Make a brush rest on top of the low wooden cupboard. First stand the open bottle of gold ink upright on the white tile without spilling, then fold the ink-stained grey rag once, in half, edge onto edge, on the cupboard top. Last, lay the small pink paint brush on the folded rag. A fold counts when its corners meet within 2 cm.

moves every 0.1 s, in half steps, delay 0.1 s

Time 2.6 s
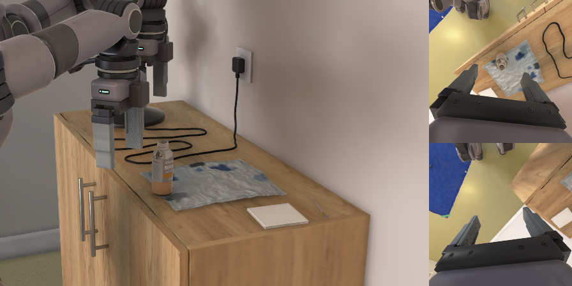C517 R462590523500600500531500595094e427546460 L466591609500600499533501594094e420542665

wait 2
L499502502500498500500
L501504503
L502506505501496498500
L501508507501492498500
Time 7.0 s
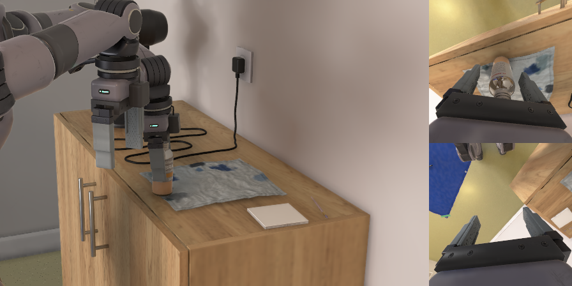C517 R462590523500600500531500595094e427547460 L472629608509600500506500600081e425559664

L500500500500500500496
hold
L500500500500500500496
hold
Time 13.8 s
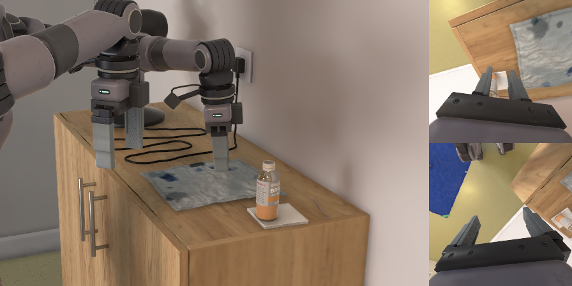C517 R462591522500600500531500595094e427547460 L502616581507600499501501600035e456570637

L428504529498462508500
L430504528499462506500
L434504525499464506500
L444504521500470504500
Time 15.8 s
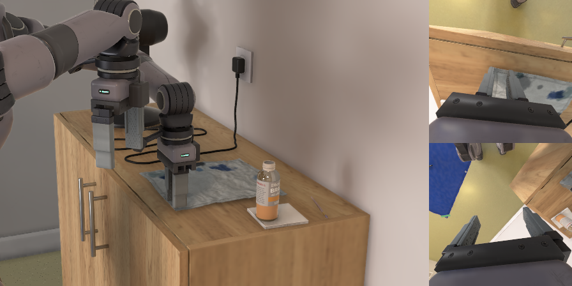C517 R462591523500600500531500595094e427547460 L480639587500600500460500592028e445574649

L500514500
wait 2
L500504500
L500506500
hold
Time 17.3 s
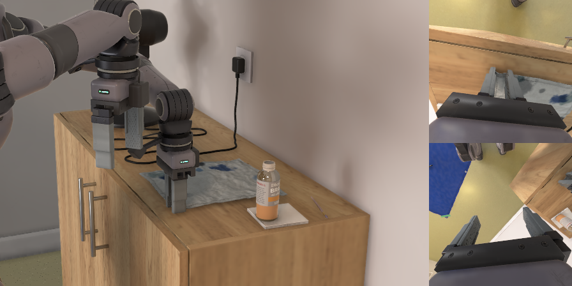C517 R462591522500600500531500595094e427547460 L480642588501600500460501592023e444575649

L497504507
L497504507499500502495
hold
L496504505502500501496
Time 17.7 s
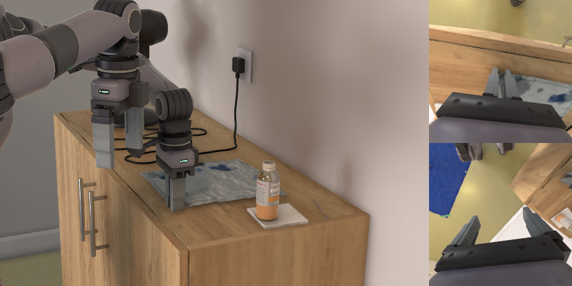C517 R462590522500600500531500595094e427547460 L480642589500600500460500592013e443575650

L495504506502500501500
L497504507500500500497
L498504505
L498504504502500501497
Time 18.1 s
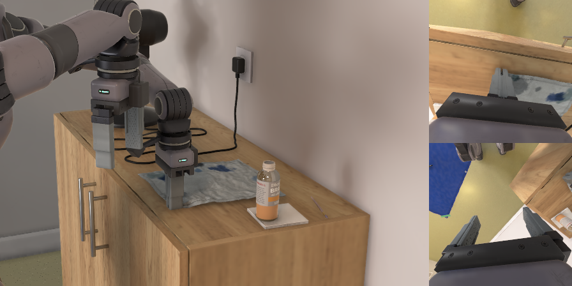C517 R462590522500600500531500595094e427547460 L479642590500600500460501592003e443574651

hold
hold
L496486505499500502505
L493468510497500501500
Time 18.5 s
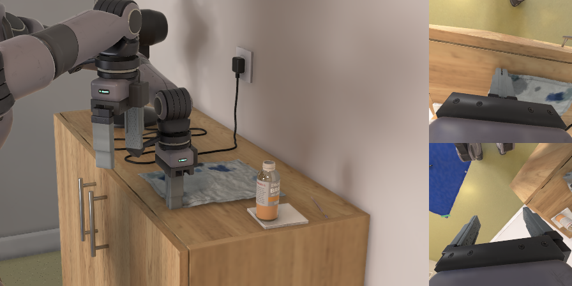C517 R462590522500600500531500595094e427547460 L479642590500600500460500592002e443574651

L492448518495500498500
L488438527493500497500
L483440536489500495500
L481450542485500493500
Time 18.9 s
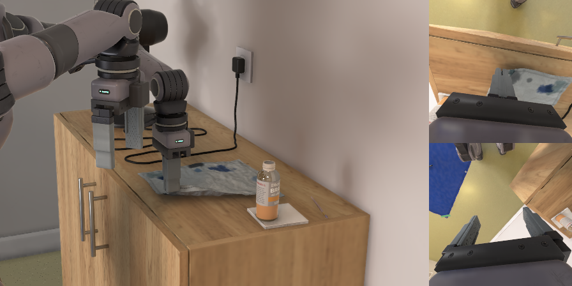C517 R462590523500600500531500595094e427547460 L478632594502600497460504591002e438569656

L478460549482500492500
L474470556477502492500
L473482560476502491500
L473494560476500491500e402438521
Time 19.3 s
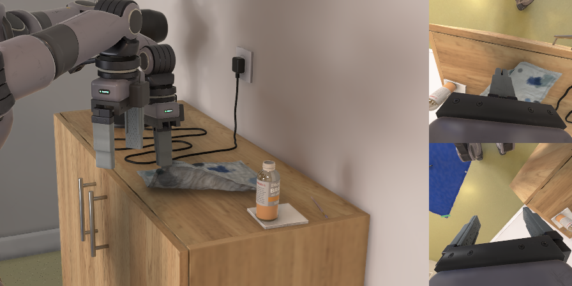C517 R462591523500600500531500595094e427547460 L473622604508598483461518590002e421555666

L473506558474500490500
L473516558474500490500
L476528557476500489500
L479536550481502489500
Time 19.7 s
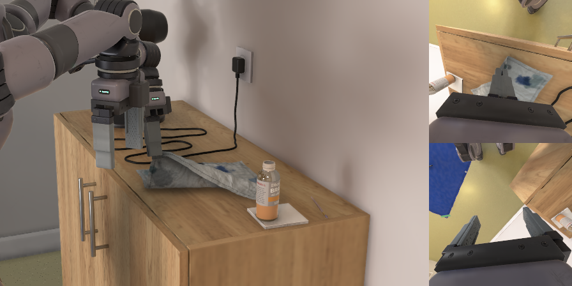C517 R462590523500600500531500595094e427547460 L467623617514593465462538585002e401544669

L483536538486502492500
L488532527491500496500
L493522515495500498500
L497512507
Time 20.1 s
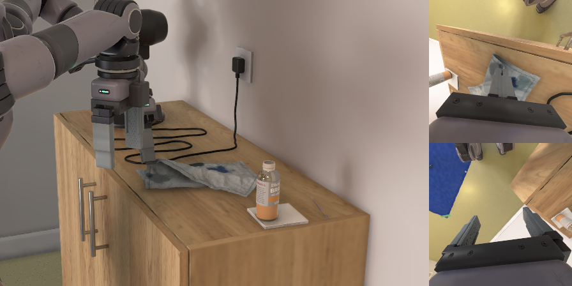C517 R462590523500600500531500595094e427547460 L463630626520587455465549580002e395543669

hold
L500502500
hold
hold
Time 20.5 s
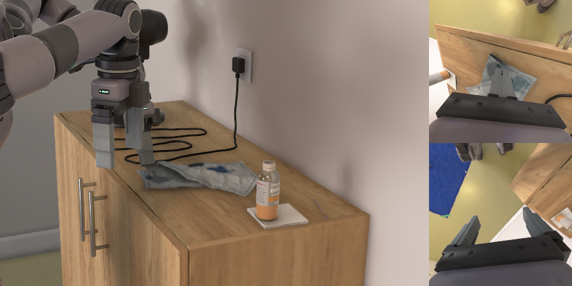C517 R462590523500600500531500595094e427547460 L463632627521587454465550579002e395544669

hold
L493506506500506500490
L487514514499510502500
L486518520500510500500
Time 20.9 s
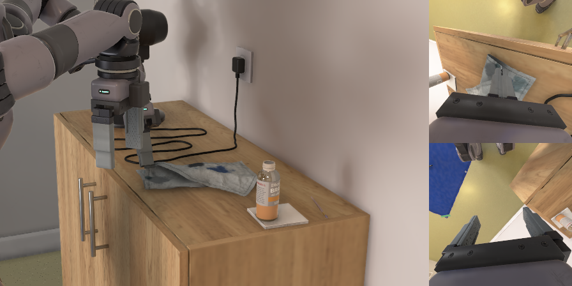C517 R462590522500600500531500595094e427547460 L462633628519587454467550580002e395544669

L486518522500512500500
L484518521500512500500
L485518519500512500500
L485518519500512500500
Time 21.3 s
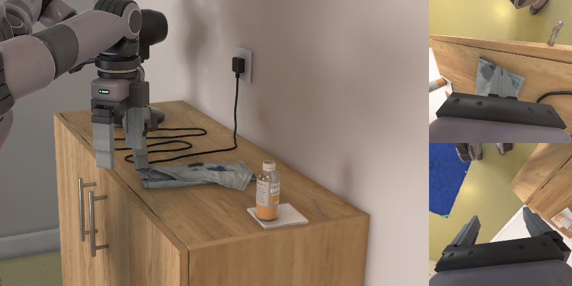C517 R462590523500600500531500595094e427547460 L459637633515587452474550583002e394545669

L488514517500510500518
L493508510
L497502503500502500500
L500500500
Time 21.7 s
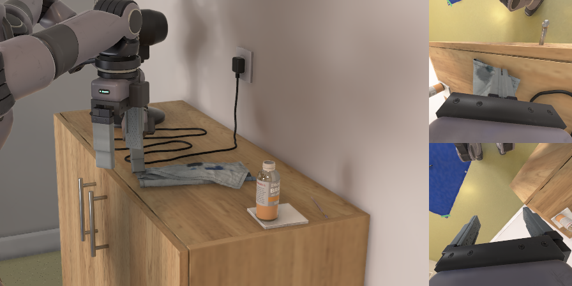C517 R462590523500600500531500595094e427547460 L457640636512587452479550584002e394546670

hold
hold
L499502502
L498492508
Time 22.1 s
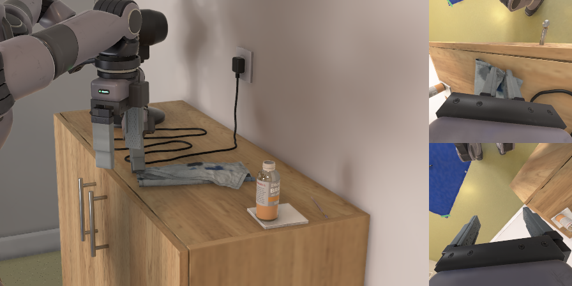C517 R462590522500600500531500595094e427547460 L457639635512587452479550584019e394546670

L498480514
L499468517
L502464514502502501504
L518466504506504501500
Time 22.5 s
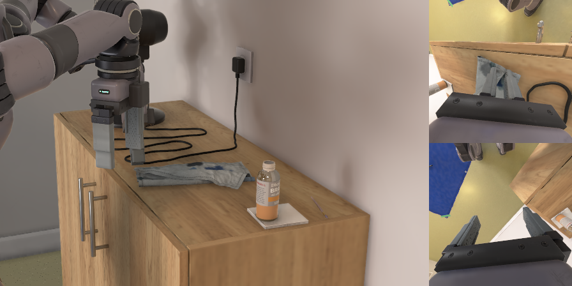C517 R462590523500600500531500595094e427547460 L456634638512587452479550584020e391545669

L539470491513508501500
L562474475519512502500
L578476465522516501500
L584478461523516502500
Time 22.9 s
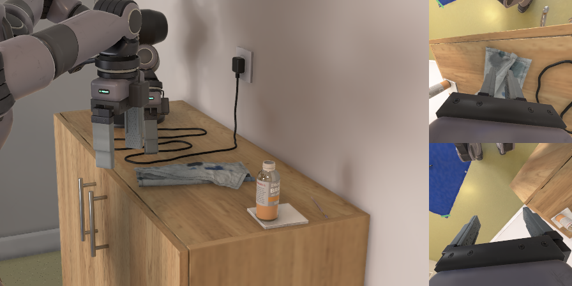C517 R462590523500600500531500595094e427547460 L466628635508592461485540590024e397544669

L584476461524516500500
L585476462524516500500
L585476462524516500500
L584474459523516502500
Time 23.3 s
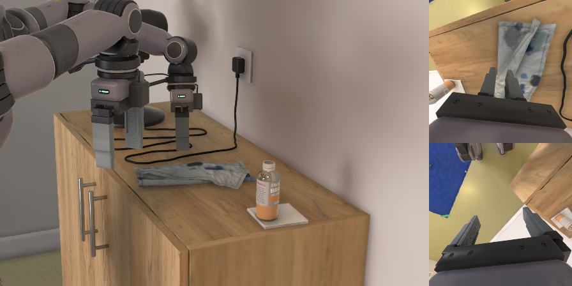C517 R462590523500600500531500595094e427547460 L485623627503597477497524597024e415553668

L584474461523516502500e600546454
L578476463523516502500
L572478467522514501500
L553484476515510500500
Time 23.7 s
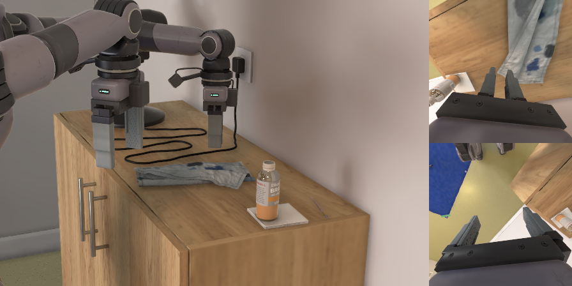C517 R462590523500600500531500595094e427546460 L502617619500600493509507599024e436563658

L533488485511508501500
L517494492
hold
hold
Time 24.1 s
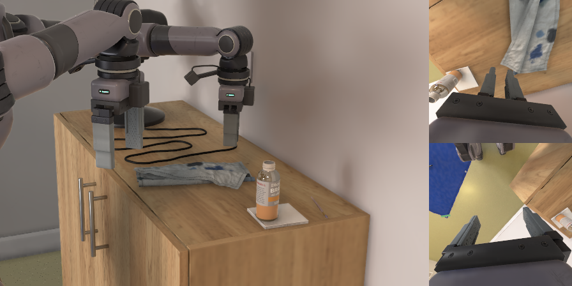C517 R462591522500600500531500595094e427547460 L509615616499600500513500599024e446565650

hold
hold
L501518503501498498500
L504540506503498499500
L508564510504498500500
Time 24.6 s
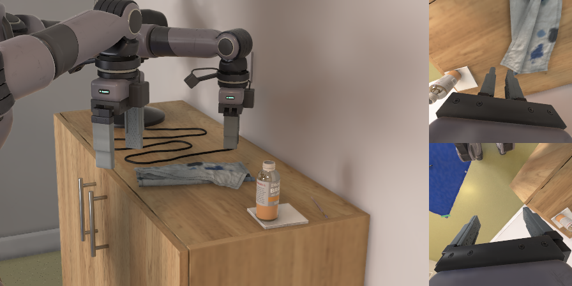C517 R462590522500600500531500595094e427547460 L509618616500600500512499599024e446565650

L512580512507496499500
L510578511
L507564508504496500500
L505546504
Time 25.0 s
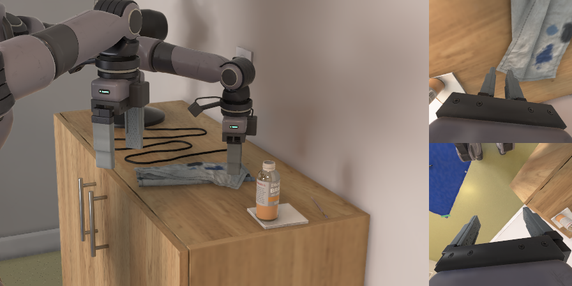C517 R462590523500600500531500595094e427547460 L511634618500600504510496599024e447570648

L504534502
L501528503
L499524502
L500516500
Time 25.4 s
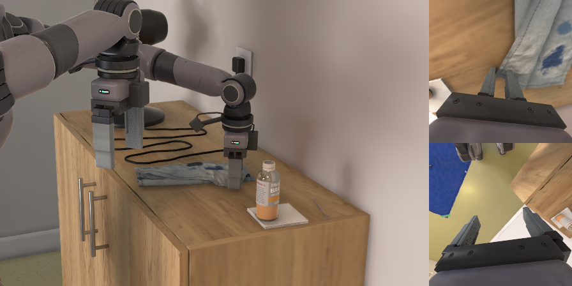C517 R462590523500600500531500595094e427547460 L512641619500600505509495599024e448573646

hold
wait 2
L499504502500500500495
hold
L500504504
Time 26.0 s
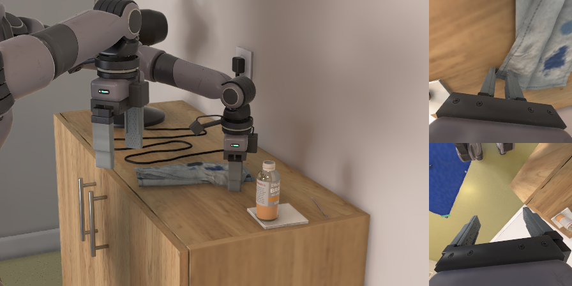C517 R462590522500600500531500595094e427547460 L512642619500600505509495599024e448573646

L500504504500500500495
L499504506502500501495
L499504506502500501495
L499504506500500500496
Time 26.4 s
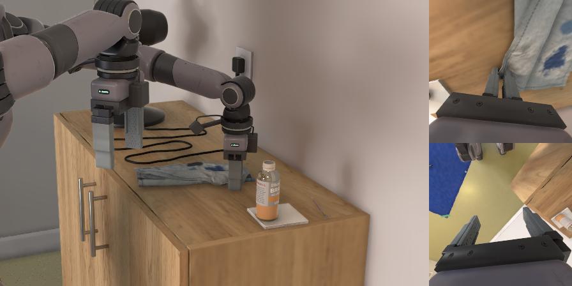C517 R462590522500600500531500595094e427547460 L512642619501600505509495599014e447573647

L498504508500500500497
L498504508502500501497
L499504506
L499504506499500502497e502492501
